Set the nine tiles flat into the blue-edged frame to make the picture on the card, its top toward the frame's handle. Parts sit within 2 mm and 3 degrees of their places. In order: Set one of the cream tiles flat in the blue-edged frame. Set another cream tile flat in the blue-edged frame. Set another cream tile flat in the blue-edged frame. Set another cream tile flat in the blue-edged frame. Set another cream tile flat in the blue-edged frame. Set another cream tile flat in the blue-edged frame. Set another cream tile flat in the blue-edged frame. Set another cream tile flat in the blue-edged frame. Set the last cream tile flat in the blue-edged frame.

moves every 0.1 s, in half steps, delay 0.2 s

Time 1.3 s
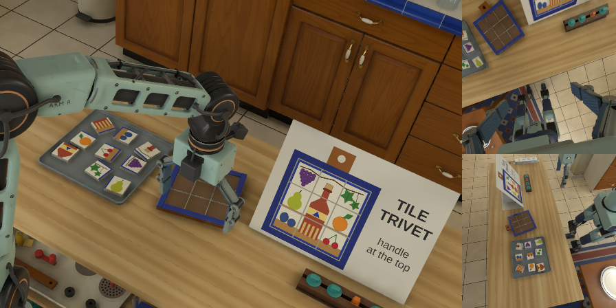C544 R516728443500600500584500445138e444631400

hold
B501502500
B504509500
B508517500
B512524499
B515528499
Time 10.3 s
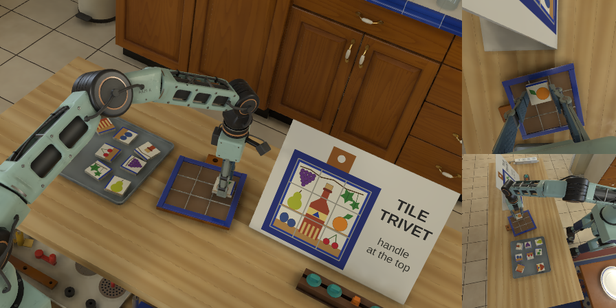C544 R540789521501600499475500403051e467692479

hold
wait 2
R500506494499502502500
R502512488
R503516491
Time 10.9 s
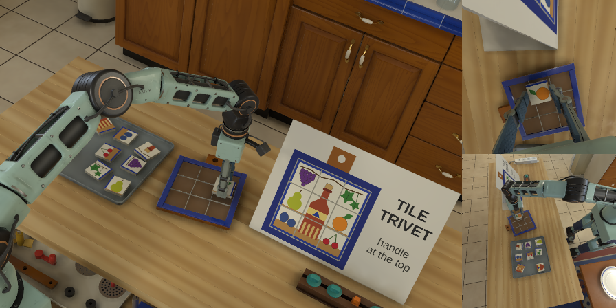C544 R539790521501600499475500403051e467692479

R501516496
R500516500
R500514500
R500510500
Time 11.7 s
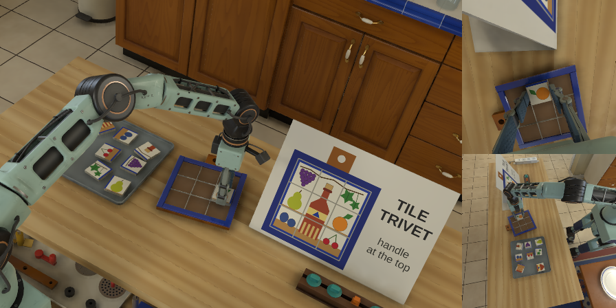C544 R540795519500600499474499403055e468695479

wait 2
R499484502
R497468501
R492464499
R481468500
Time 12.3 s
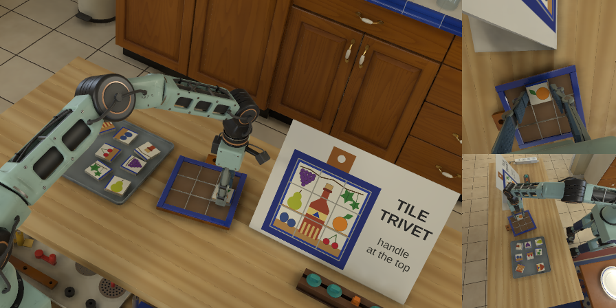C544 R540794519500600499474499403057e468694479

R461474502500502500500
R438478502
R413486502500504500500e426448513
R398494503500504500500e416448511
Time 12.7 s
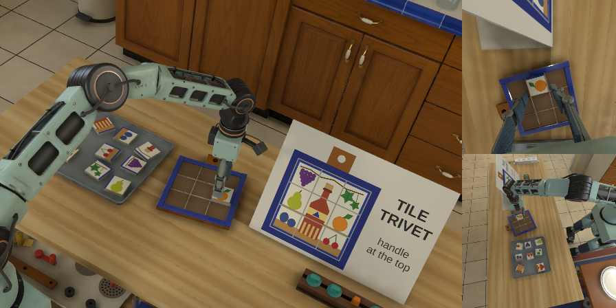C544 R536787519500600500474500404057e464687479

R391498503500504500500e415452507
R389498502
R387500503497504501500
R387500503497504501500
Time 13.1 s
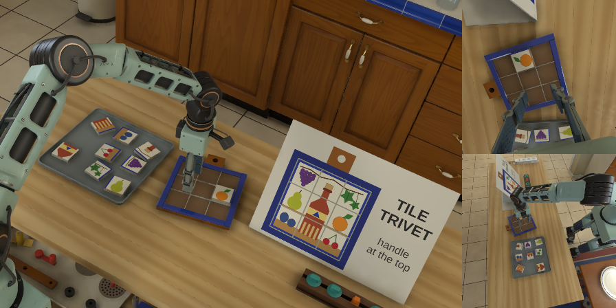C544 R514785520501600500471501404057e446676481

R387504503499504502500
R394508501499504502500
R408514502
R427518502498502499500
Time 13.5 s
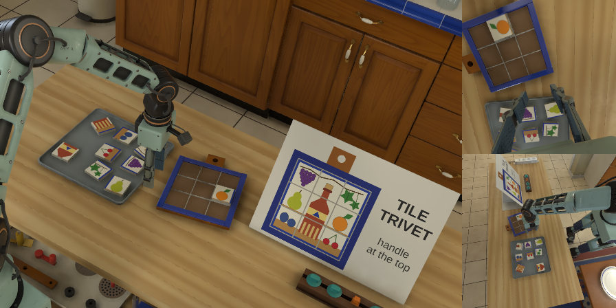C544 R490785520501600500469501405057e430667479

R451520502
R472518501
R490512499
R498508499
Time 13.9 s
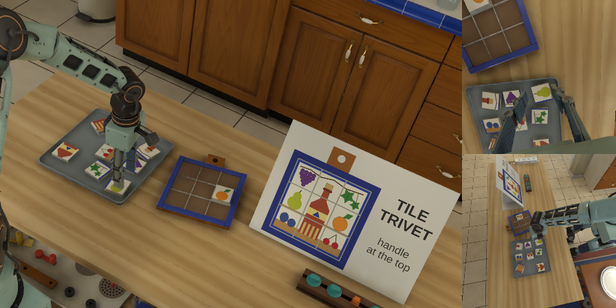C544 R474789521501600500467500406057e420665477

R500504500
hold
hold
hold
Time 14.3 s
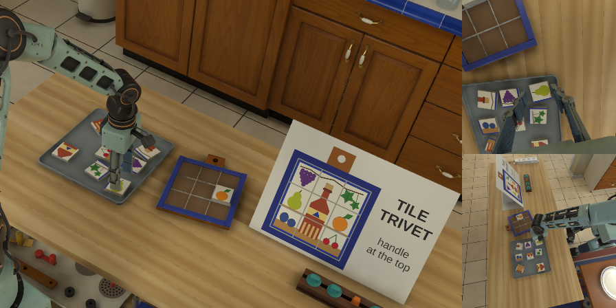C544 R472791521501600499467500406057e419666478

hold
R496508501500502500500
R492516499
R494520500
R498520499
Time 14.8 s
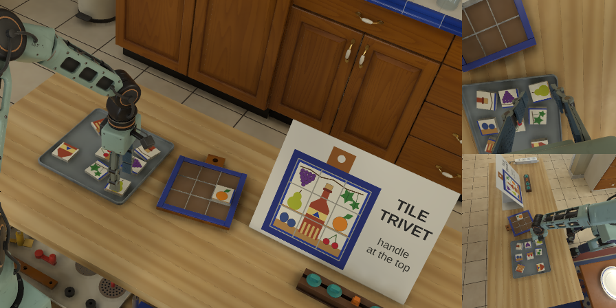C544 R472792521501600499466500406057e419666478

R500518500
R500516500e499512508
R500510500e498510506
R500506500e499504502
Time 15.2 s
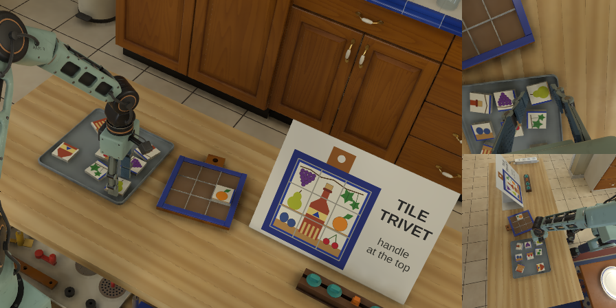C544 R471796520501600499466500406057e420668480

Re502500501
hold
hold
R500500500500500500490
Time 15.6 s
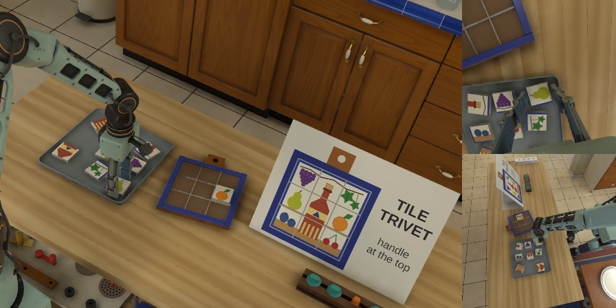C544 R471797520501600499466500406057e419669480

hold
hold
hold
hold
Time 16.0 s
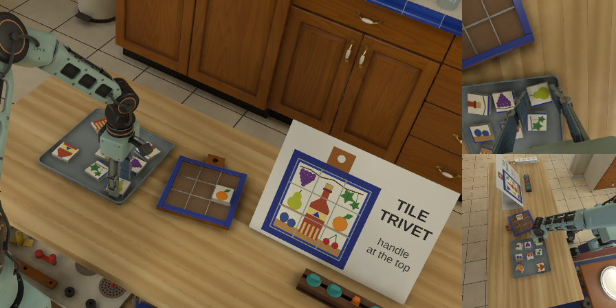C544 R471797520501600499466500406051e420669481

R500500500500500500495
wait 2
R500484500
R502468501
R508458501
R518462502
R540466505499498502500
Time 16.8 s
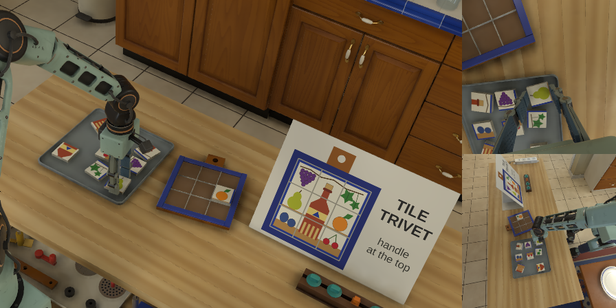C544 R471794521501600500466500406051e419667479

R563474507499496502500
R585484510500494500500
R603494514500494500500
R609502514502494501500e572544518
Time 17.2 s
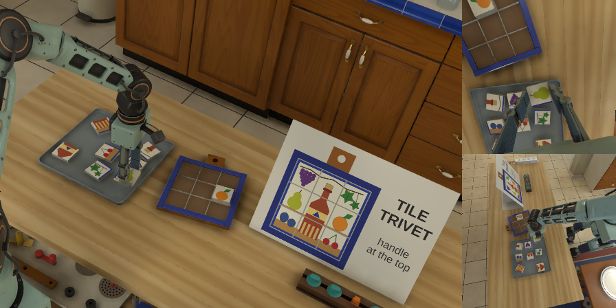C544 R480787521500600499468499405051e424666478

R610508512503494499500
R593512511501494498500
R575514509501494498500
R549516506
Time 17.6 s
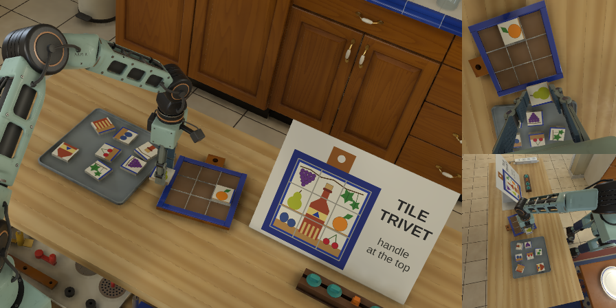C544 R502787524500600499472499404051e439675482

R527514503
R510510501
R502506501
hold
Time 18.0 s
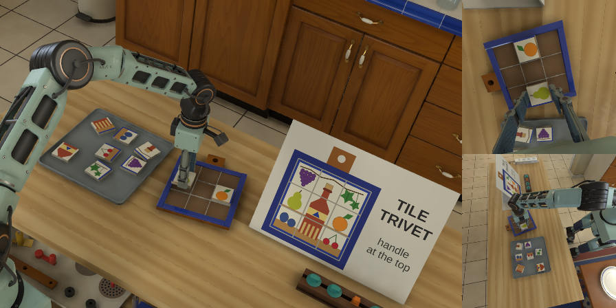C544 R514790526500600499474499403051e448682483

hold
R500500500
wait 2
R497508501
R497516501
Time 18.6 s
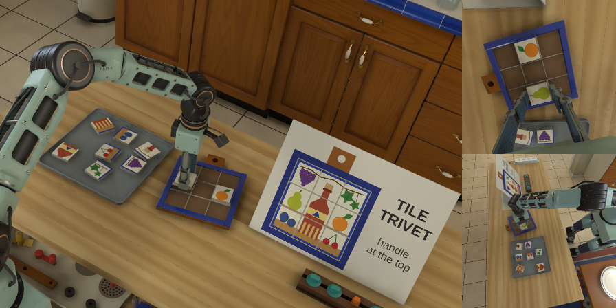C544 R515791526501600499474500403051e448682483

R498520499
R500516500
hold
R500504500500500500510
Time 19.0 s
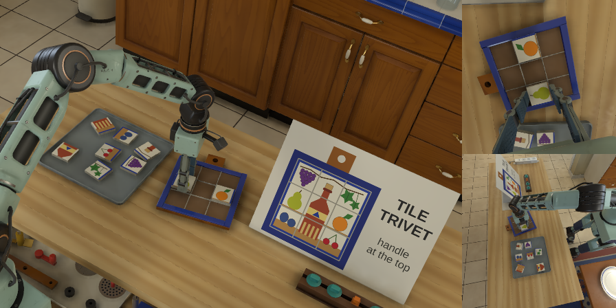C544 R514794526501600499474499403051e449684484

R500502500500500500506
hold
hold
hold
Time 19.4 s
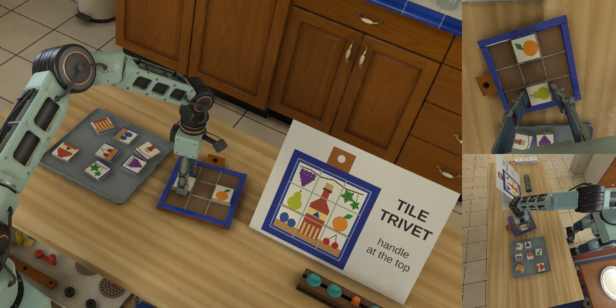C544 R514795526501600499474500403057e449684484

hold
R500484500
R499468502
R494464506
R485470514500502500500
R468476531500504500500
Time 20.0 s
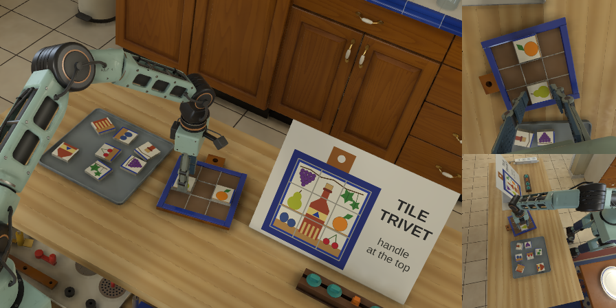C544 R514790526501600500474500403057e448682483

R449480550500506500500
R430490567500508500500
R418496579500510500500
R412500584500510500500e454530524
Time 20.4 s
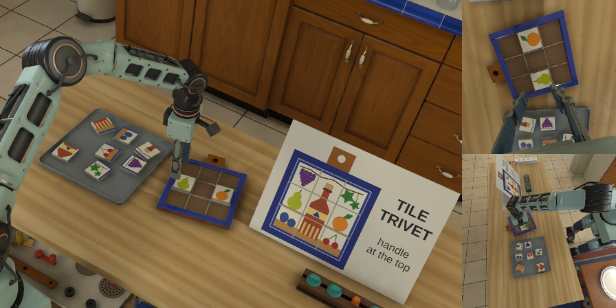C544 R508786533501600500472500404057e444680484

R409500587499510502500e457536521
R409504587500510500500e465542522
R413510582502510501500e472544520
R425516571502508501500
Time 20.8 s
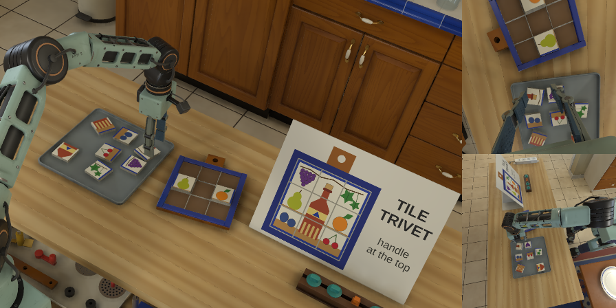C544 R489785550501600499464499407057e434686489

R443520556502506501500
R462522538502504501500
R478518520502504501500
R490512509
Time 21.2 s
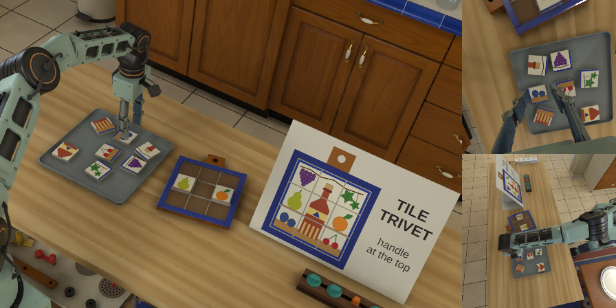C544 R471789567501600499458500409057e430699493

R497508503
hold
hold
hold
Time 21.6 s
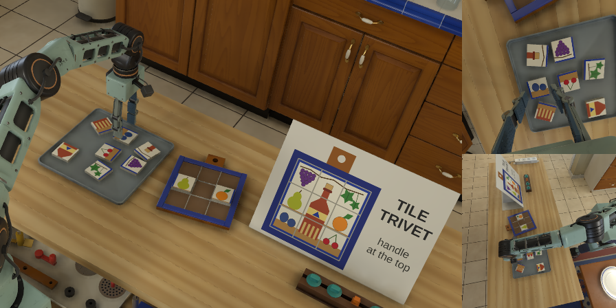C544 R469791568501600500457500410057e430700493

R502500501
hold
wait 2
R502512501
R504524499
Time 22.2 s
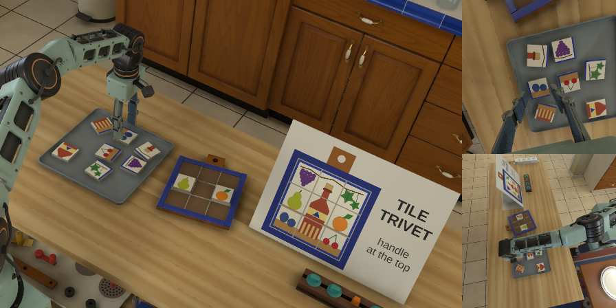C544 R469791568501600500457500410057e430700493

R504528499
R502522501
R500514500
R500508500
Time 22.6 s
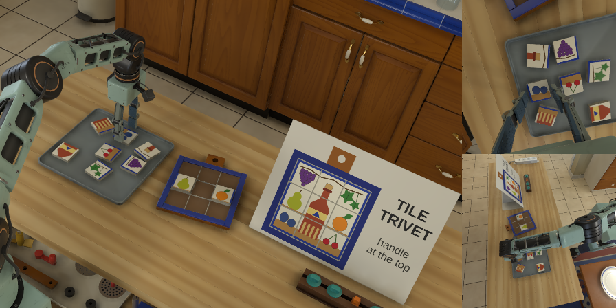C544 R470795568501600500457500410057e431702494

hold
hold
R500500500500502500491
hold
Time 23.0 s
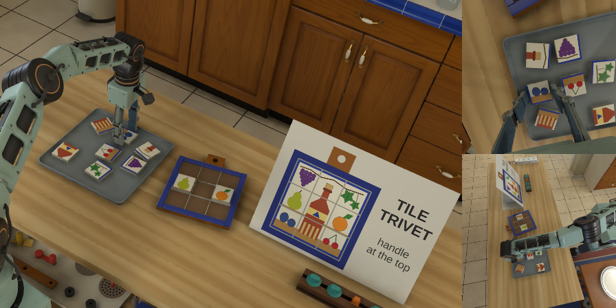C544 R470797569501600500457500410057e431704494

hold
hold
hold
R500500500500498500495
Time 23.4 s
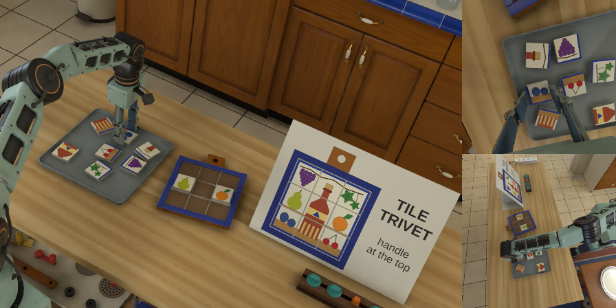C544 R470797569501600500456500410051e431704494

hold
hold
R500484500
R501468498
